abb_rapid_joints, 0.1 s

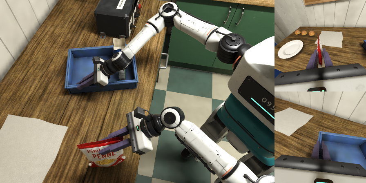R joints 77 83 -96 95 -147 39 72, 573 -601 941, 72 -37 -59, -45 -89 0, 8. L joints 87 -10 -83 69 -147 66 65, 630 -210 1087, 79 -33 -52, -39 -92 0, 23. Torso joints 378. Camera 676 70 1786, -31 -48 -82, -84 55 0
T_ROB_R: MoveAbsJ [77.3,83.2,-95.5,94.8,-147.0,39.0,72.4], vmax, fine, tool0;
T_ROB_R: g_MoveTo 7.9;
T_ROB_L: MoveAbsJ [87.2,-10.5,-82.6,69.1,-146.9,65.6,65.3], vmax, fine, tool0;
T_ROB_L: g_MoveTo 22.9;
Set_torso [377.8];

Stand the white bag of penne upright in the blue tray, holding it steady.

T_ROB_R: MoveAbsJ [77.3,82.8,-95.5,95.0,-147.6,39.9,73.2], vmax, fine, tool0;
T_ROB_R: g_MoveTo 0.0;
T_ROB_L: MoveAbsJ [87.7,-10.5,-82.1,69.3,-146.7,66.0,65.1], vmax, fine, tool0;
T_ROB_L: g_MoveTo 0.0;
